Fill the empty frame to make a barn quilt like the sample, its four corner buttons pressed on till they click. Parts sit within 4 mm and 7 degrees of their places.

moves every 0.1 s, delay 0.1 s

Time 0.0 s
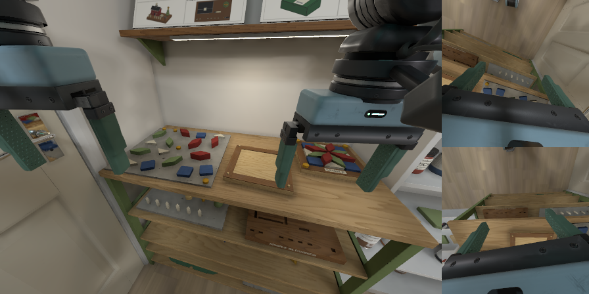C531 R538541292500600500400500507110e607506265 L454531290500600500400500506110e386507269 E504531

hold
B501500497
B504500489
B508499477
B512499465
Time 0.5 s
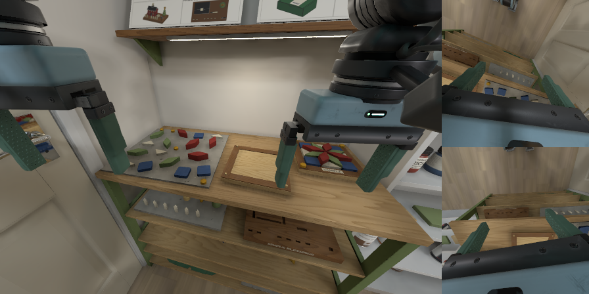C531 R538541292500600500400500507110e607506265 L454531290500600500400500506110e386507269 E504531

B516498454
B520498445
B522498438
B524497431
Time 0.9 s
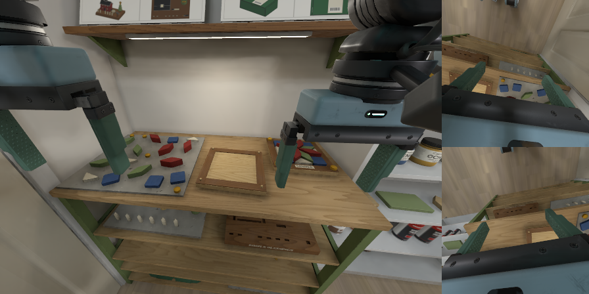C531 R538541292500600500400500507110e607506265 L454531290500600500400500506110e386507269 E504531

B526496426
B527496423
B528497422
B528497422
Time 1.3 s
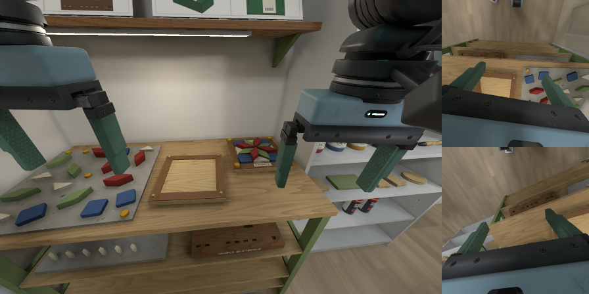C531 R538541292500600500400500507110e607506265 L454531290500600499400500506110e386507269 E504531

B527496424
B525496428
B523497433
B520498440
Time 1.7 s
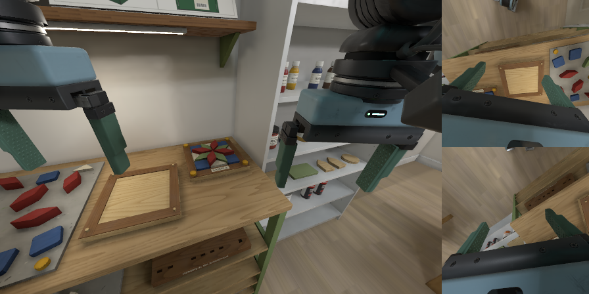C531 R538541292499600500400499507110e607506265 L454531290500600499400500506110e386507269 E504531

B518498449
B515498459
B511499470
B506500481
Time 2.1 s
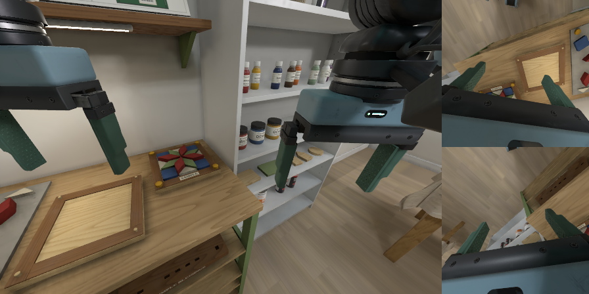C531 R538541292499600500400499507110e607506265 L454531290499600499400500506110e386507268 E504531

hold
hold
hold
hold
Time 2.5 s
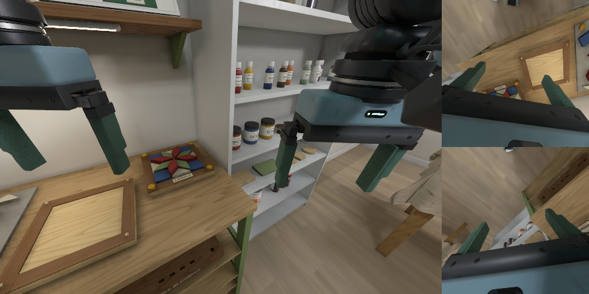C531 R538541292500600500400500507110e607506265 L454531290500600500400500506110e386507269 E504531

hold
E507501
E528503
E559507
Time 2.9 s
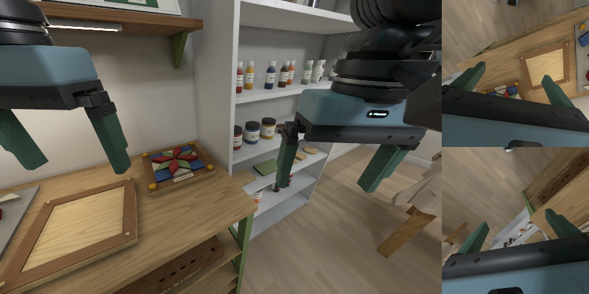C531 R540541291500600500401500510110e608506262 L456531291500600500400500510110e387507273 E506531

E593511
E622515
E640517
E646517
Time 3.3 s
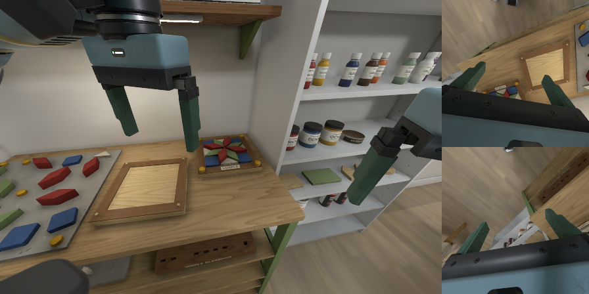C534 R560540272500600500411500546110e613505220 L482530304500600500411500546110e412506311 E527534

E639516
E620514
E590511
E554507
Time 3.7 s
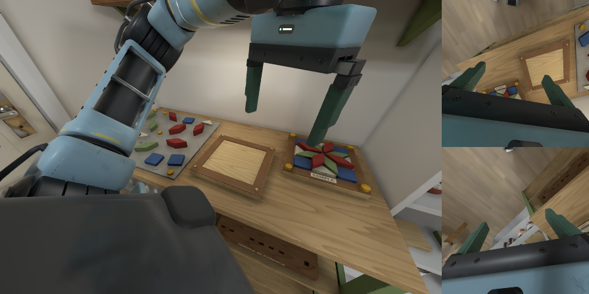C538 R574539230500600500455500589110e587504156 L530529301499600500454500589110e477504348 E563538

hold
hold
hold
hold
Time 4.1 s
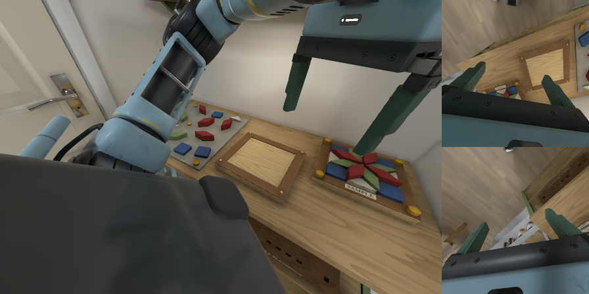C539 R574538223500600500463500593110e580503149 L536528298499600500463500593110e488504350 E568539

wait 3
L500501501
L499503503499499500500
L497505506497499500500
L496508510495498499500e493517511
L495511513494497499500e491523514
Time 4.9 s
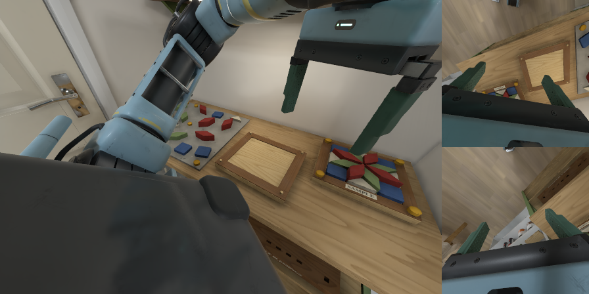C539 R574538223500600500463500593110e580503149 L536530299499600498462501592110e486506352 E568539

L493514516493495499500e487527516
L490515518493494499500e480528517
L488518521493493499500e475531517
L486521523493491499500e472533515
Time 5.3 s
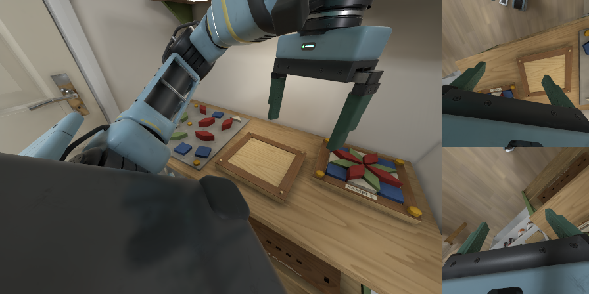C539 R574538223500600500463500593110e580503149 L532536307502599487455512588110e478520360 E568539

L483522524493490499500e468534513
L479523525494489500500e463532510
L476523525496487500500e457529507
L474523524497486500500e453525503
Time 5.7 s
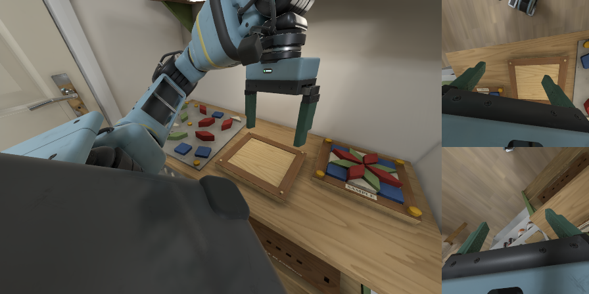C539 R574538223500600500463500593110e580503149 L524546317506597478442521578110e462534364 E568539

L472522523499486501500e451518499
L470521522501485502500e452511495
L469518520503485503500
L468515517504486503500
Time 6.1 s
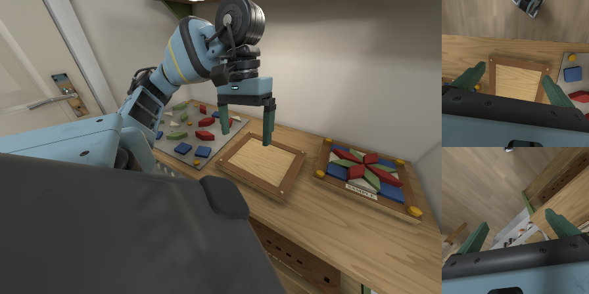C539 R574538223500600500463500593110e580503149 L511555327509597479426521564110e440539362 E568539

L469513515506487504500e459496485
L470511513507489505500e464490484
L473508511507490505500e469486484
L476505508506491505500e475486485
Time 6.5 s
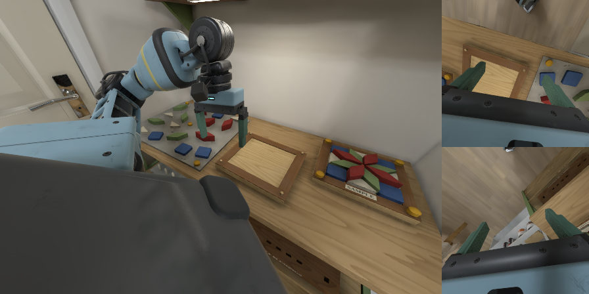C539 R574539223500600500463500593110e580504149 L498561333506599489414511550110e424536356 E568539

L480503507506493504500e479488487
L484502505505495504500e484490490
L488501504504496503500e488490491
L492501502503497502500
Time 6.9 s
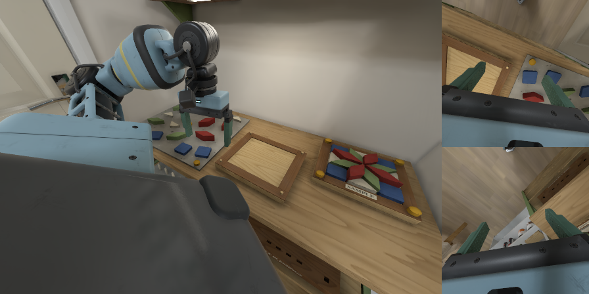C539 R574538223500600500463500593110e580503149 L490562336501600498409502542110e417531351 E568539

L495500501
hold
L500500500
hold
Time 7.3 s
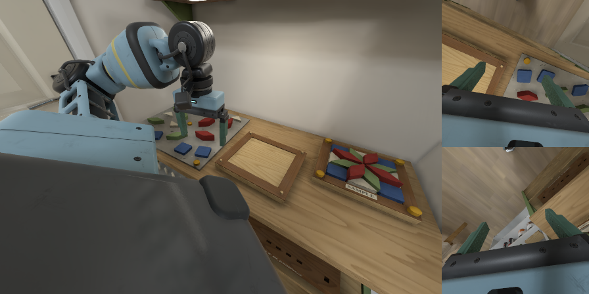C539 R574538223500600500463500593110e580503149 L488562337500600500408500540110e415530350 E568539

hold
L495507504
L490516508
L486527511
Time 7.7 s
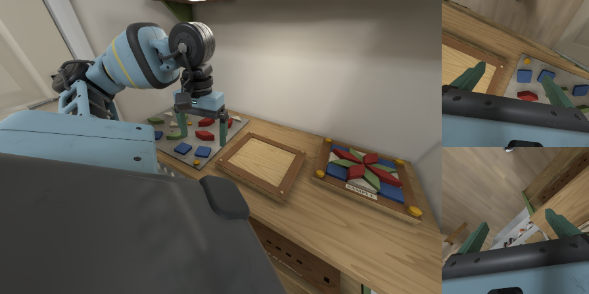C539 R574538223500600500463500593110e580503149 L487563337500600500408500540110e414530348 E568539

L486534511500500500460
L489533509500500500460
L492528507501500500460
L495520504501500500460
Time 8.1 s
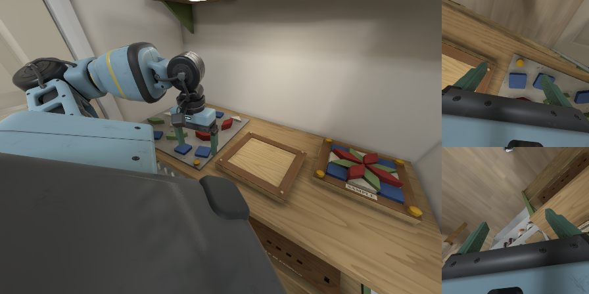C539 R574538223500600500463500593110e580503149 L482577342500600500408500540089e404527339 E568539

L497513502500500500460
L499507501500500500467
hold
hold
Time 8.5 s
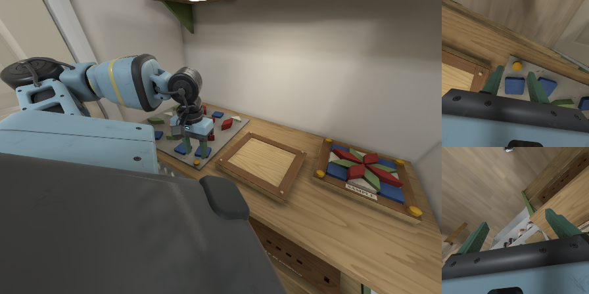C539 R574538223500600500463500593110e580503149 L480583343500600500408500540035e403527338 E568539

hold
hold
hold
L498511501
L497521501
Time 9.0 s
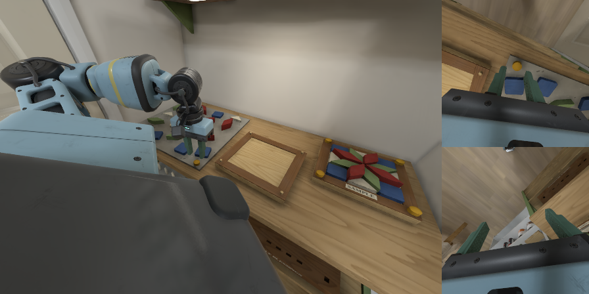C539 R574538223500600500463500593110e580503149 L480584343500600500408500540035e403526338 E568539

L498522501
L499517501
L500510500
L500505500
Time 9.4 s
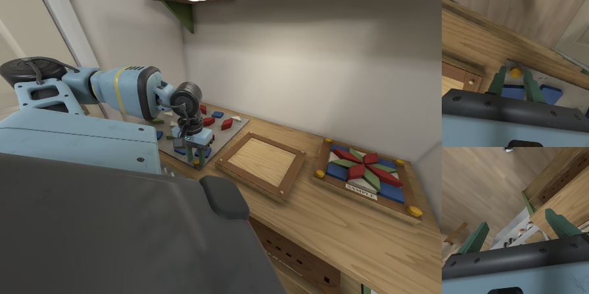C539 R574538223500600500463500593110e580503149 L479592343500600500408500540035e403526338 E568539

hold
hold
L500499500500500500465
hold
L500500500
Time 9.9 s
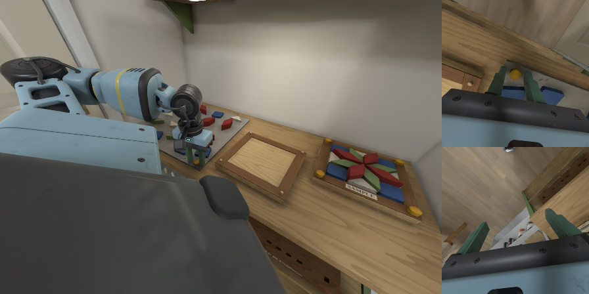C539 R574538223500600500463500593110e580503149 L479592343500600500408500540027e403526338 E568539

hold
hold
hold
L500491500
L501482500500501500500e499503500
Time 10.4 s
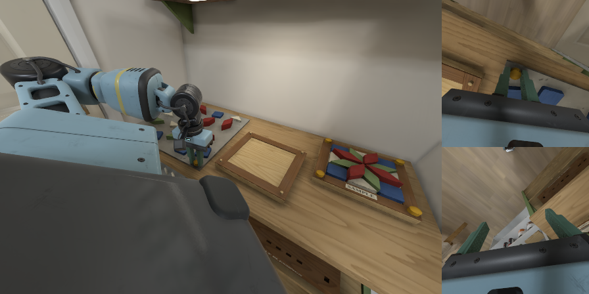C539 R574538223500600500463500593110e580503149 L479592343500600500408500540021e403526338 E568539

L508476499500504500500e505505507
L518476499500507500500e516508518
L529485499499509500500
L536495499499509500500
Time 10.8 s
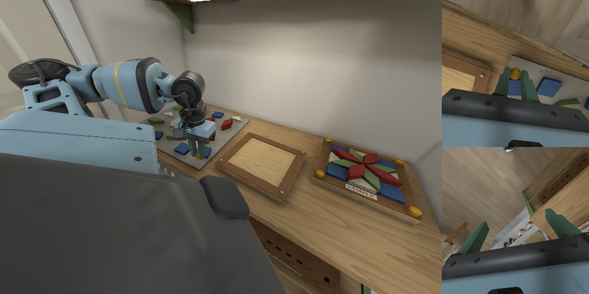C539 R574538223500600500463500593110e580503149 L485582343500600500412500547021e409529345 E568539

L534502499500509500500
L528504499501509500500
L519505500500508500500
L511506500500506500500
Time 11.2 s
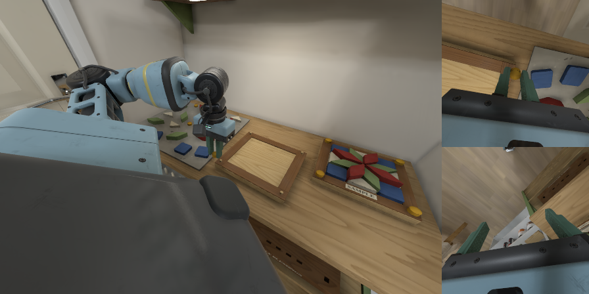C539 R574538223500600500463500593110e580503149 L498583343500600500419500558021e423535355 E568539

L505504500
hold
hold
hold
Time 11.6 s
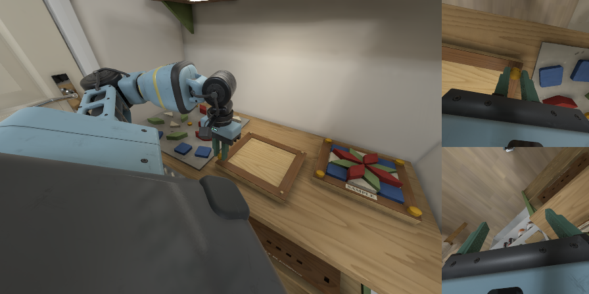C539 R574538223500600500463500593110e580503149 L500584343500600500421500561021e424535356 E568539

L500504500
L501507500
L500508500
L500507500
L500505500
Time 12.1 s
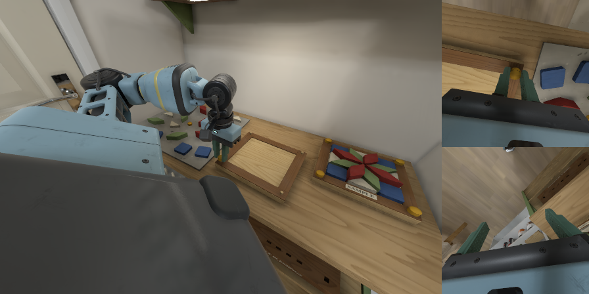C539 R574538223500600500463500593110e580503149 L500587343500600500421500561021e424535355 E568539

L500504500
hold
L500501500
hold
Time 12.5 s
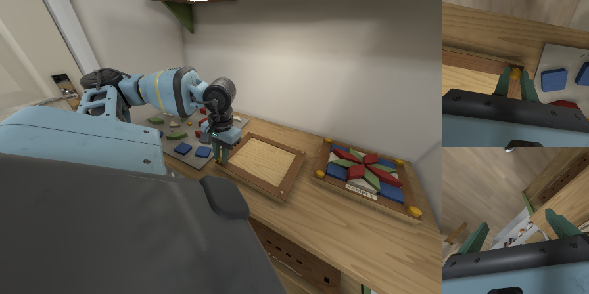C539 R574538223500600500463500593110e580503149 L500588343500600500421500561021e424535355 E568539

hold
L500500500500500500510
L500500500500500500509
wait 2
L500496500
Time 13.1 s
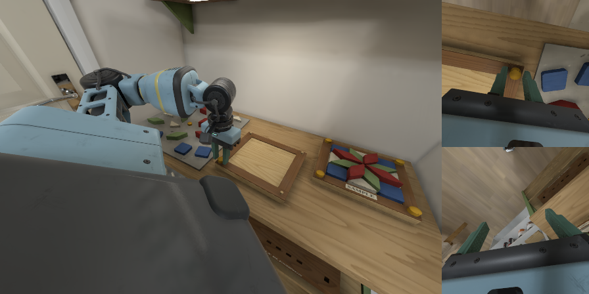C539 R574538223500600500463500593110e580503149 L500588343500600500421500561030e424535355 E568539

L500490500
L500488500500500500470
hold
hold
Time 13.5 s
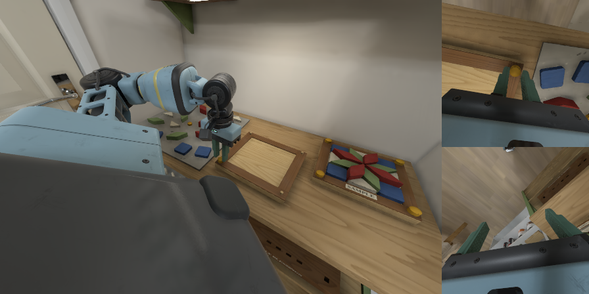C539 R574538223500600500463500593110e580503149 L500585343500600500421500561009e424535356 E568539

hold
L500502500
L500505500
L500508500
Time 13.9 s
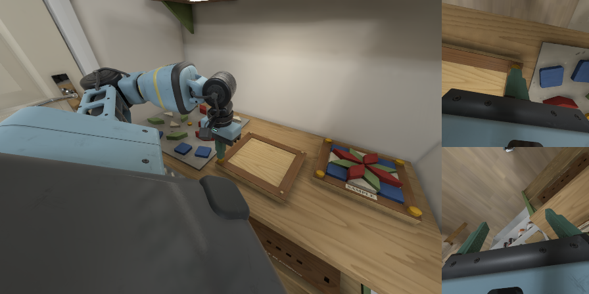C539 R574538223500600500463500593110e580503149 L500585343500600500421500561000e424535355 E568539

L500509500
L500509500
L500509500
hold
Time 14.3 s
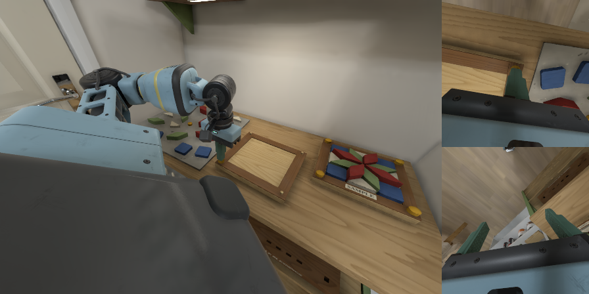C539 R574538223500600500463500593110e580503149 L500586343500600501421500561000e424535356 E568539

hold
L497500502499493500540
L491492505499486500540
L476490514500483500540e473488482
L462492521500483500540e460484471
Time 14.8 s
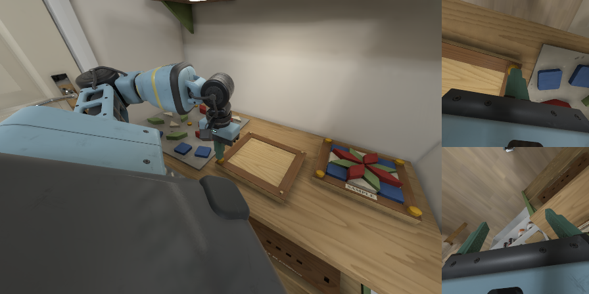C539 R574538223500600500463500593110e580503149 L497584344500600500414500550000e418532351 E568539

L456496525500483500540
L455499526500483500540
L455500526500482500540
L456499526500482500533
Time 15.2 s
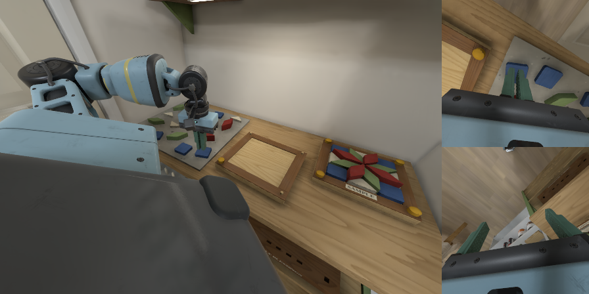C539 R574538223500600500463500593110e580503149 L481583354500600500404500530013e405527340 E568539

L456500526500483500500e478495470
L455500526500483500500e482498473
L455500526500483501500e485499477
L455500526500483501500
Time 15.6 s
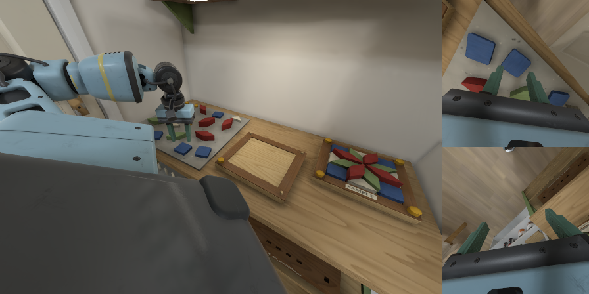C539 R574538223500600500463500593110e580503149 L459583366501600500400501500046e393523324 E568539

L456500526500483500500
L455500526500483500500
L455500526501483500500
L455500527501483501500
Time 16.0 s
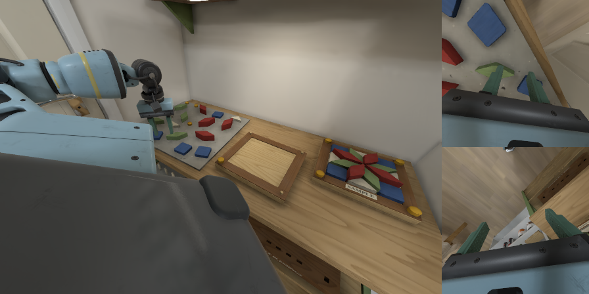C539 R574538223500600500463500593110e580503149 L440583378501600499403500475046e390522318 E568539

L456500527500483501500e498503498
L457500526500483500500
L462501522500483500500
L469501518500483500500
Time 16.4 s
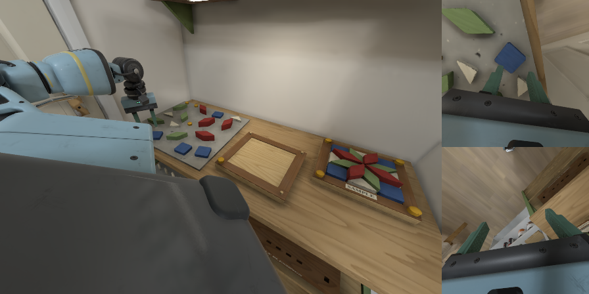C539 R574538223500600500463500593110e580503149 L420583389501600500413500451046e389523318 E568539

L478502513500486501500
L486503509501489501500
L493502504
L498500501500498500500
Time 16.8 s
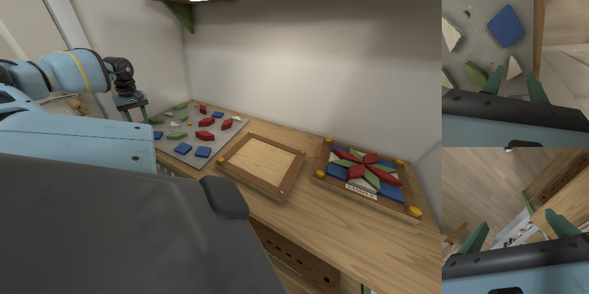C539 R574538223500600500463500593110e580503149 L412584394500600500424500435046e390523319 E568539

L500500500
hold
L500502500
L500509501
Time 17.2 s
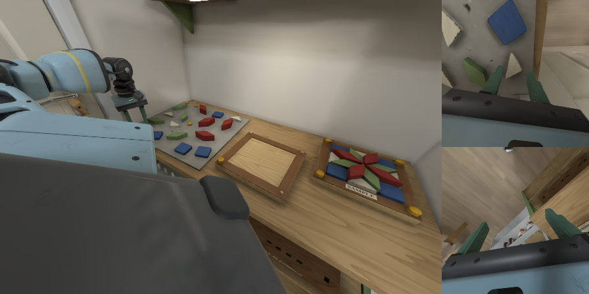C539 R574538223500600500463500593110e580503149 L412584394500600500424500435046e390523319 E568539

L500517502500501500500
L500518502
L500514501e499508502
L500508499
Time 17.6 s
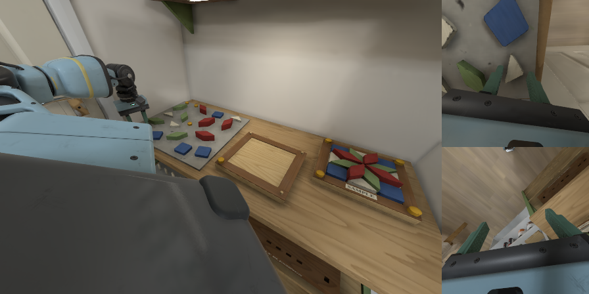C539 R574538223500600500463500593110e580503149 L412590394500600500424500435046e390526320 E568539

L500504499
hold
hold
L500500500500500500460
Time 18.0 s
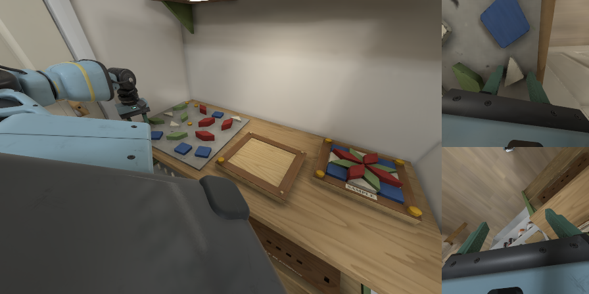C539 R574538223500600500463500593110e580503149 L412592394500600500424500435046e390526320 E568539

L500500500500500500460
L500500500500500500460
L500500500500500500467
hold
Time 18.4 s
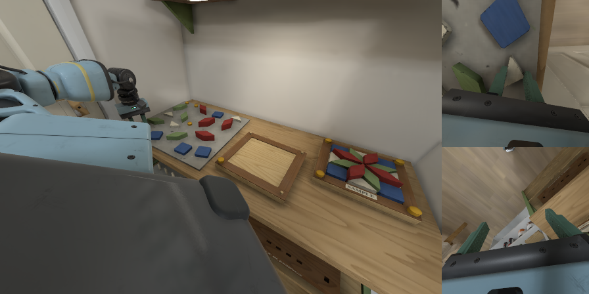C539 R574538223500600500463500593110e580503149 L412592394500600500424500435033e390526320 E568539

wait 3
L500490500
L502479499500499500500
L512475496500492500500
L525478492500485500500
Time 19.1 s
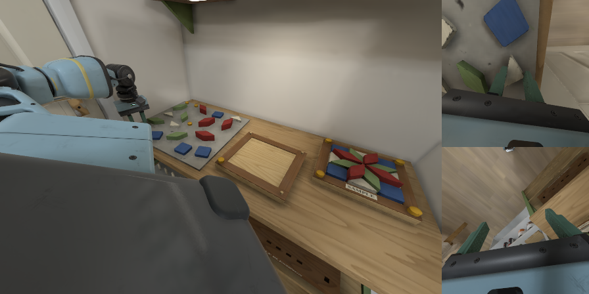C539 R574538223500600500463500593110e580503149 L412586394500600500425500434033e390523320 E568539

L536486489500482500500e503490500
L542494486500481500500e504493503
L544499485500481499500e506493506
L544500486499481499500e507493508
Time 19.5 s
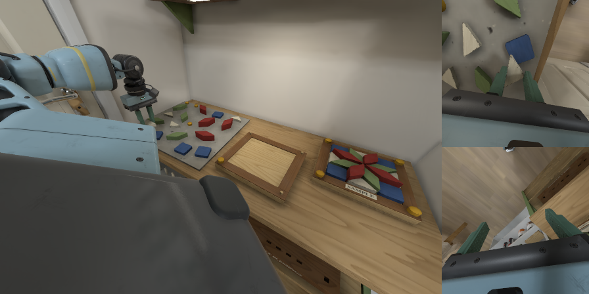C539 R574538223500600500463500593110e580503149 L428581389499600500445500416033e392519321 E568539

L545500486499481499500e509494511
L545500486500481500500e510494513
L544500485500481500500
L544500485500481499500
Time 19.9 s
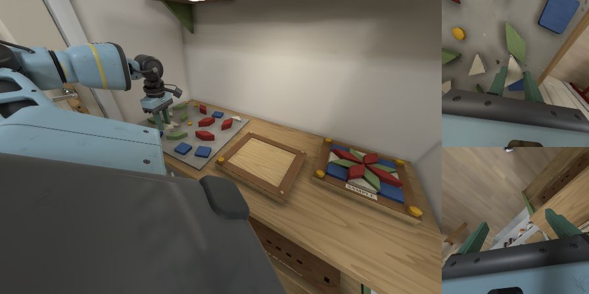C539 R574538223500600500463500593110e580503149 L447581383499600500471500404033e397516326 E568539

L545501485500481499500
L545500486499480500500
L544500486499480500500e518502522
L544500486500481499500e520505523
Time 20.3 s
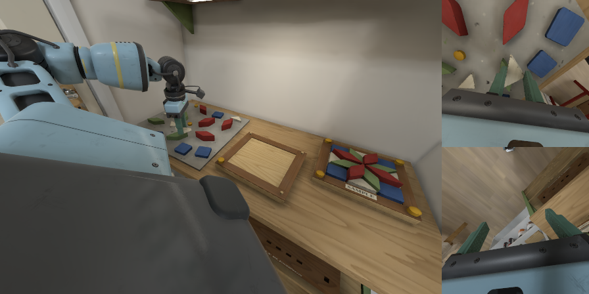C539 R574538223500600500463500593110e580503149 L467582376499600500499500400033e404515335 E568539

L544500485500481499500e522507524
L544500486500481500500e524509526
L544500486500481500500e527513527
L544500486500481500500e528517527
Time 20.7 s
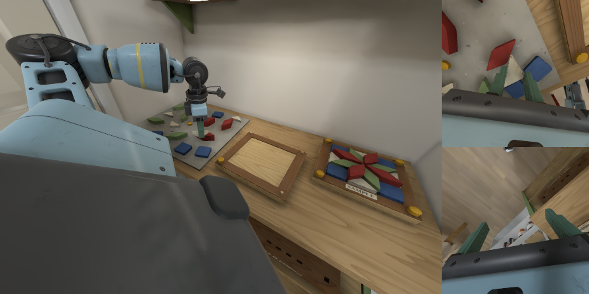C539 R574538223500600500463500593110e580503149 L486582370500600500527500404033e415519346 E568539

L544500486500481499500e532526528
L544500486500481499500
L544500486500481500500
L543501486500480500500
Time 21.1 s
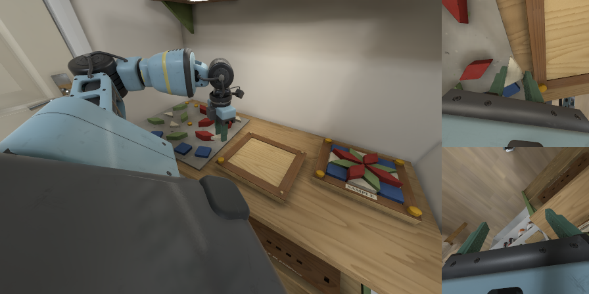C539 R574538223500600500463500593110e580503149 L505581364500600500553500415033e431534358 E568539

L538502488500480500500
L531503490500481499500
L521504493500484499500
L513505496500488500500
